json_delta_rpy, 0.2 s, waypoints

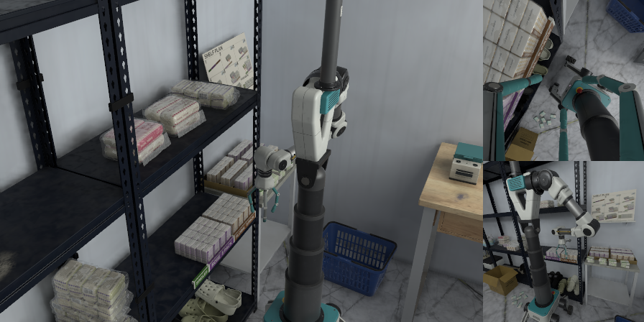R 258 -137 772, 1 0 -100, -100 0 -1, 86, tips 0 -54 200, 41 24 199, -41 24 199. Base. Camera -553 1605 2117, 41 -77 -49, -88 -47 0

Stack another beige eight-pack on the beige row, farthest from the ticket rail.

{"arm": {"position": {"x": 0.1, "y": 0.7, "z": 0.2}, "rotation": {"roll": -0.1, "pitch": 0.0, "yaw": 0.0}, "thumb": {"thumb_x": 0.0, "thumb_y": 0.2, "thumb_z": 0.0}, "index": {"index_x": -0.6, "index_y": -0.5, "index_z": 0.6}, "middle": {"middle_x": -0.8, "middle_y": 0.6, "middle_z": -0.1}}, "base": {"forward": 1.0, "left": -35.7, "turn_left": 0.0}}
